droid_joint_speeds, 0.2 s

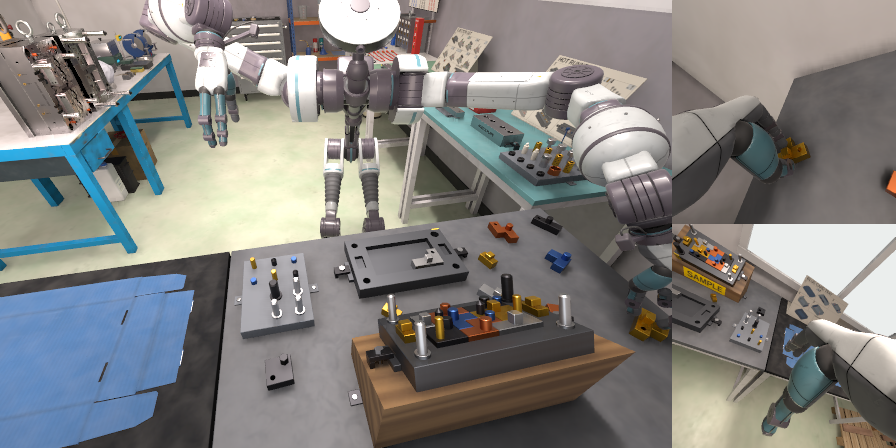R joints 47 117 17 130 102 -66 47, 551 -338 284, 0 0 -100, 100 0 0, 119, tips 21 -14 152, 30 130 154, 6 130 155. L joints 144 54 -115 75 64 -69 77, 923 558 42, 3 4 -100, -66 -75 -5, 12, tips 22 -35 153, 23 -81 155, 9 -54 93. Torso joints 277. Base. Camera 1270 -65 573, -77 -1 -64, 0 100 -1

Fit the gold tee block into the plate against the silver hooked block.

[-0.01, 0.01, 0.00, 0.00, 0.00, 0.00, 0.00, 0.00, 0.000, 0.000, 0.000, 0.000, 0.000, 0.000, 0.000, 0.000, 0.000, -0.01, 0.00, 0.00, 0.00, 0.00, 0.01, 0.00, 0.90, 0.000, 0.000, 0.000, 0.000, 0.000, 0.000, 0.000, 0.000, 0.000, 0.000, 0.000, 0.000, 0.00]
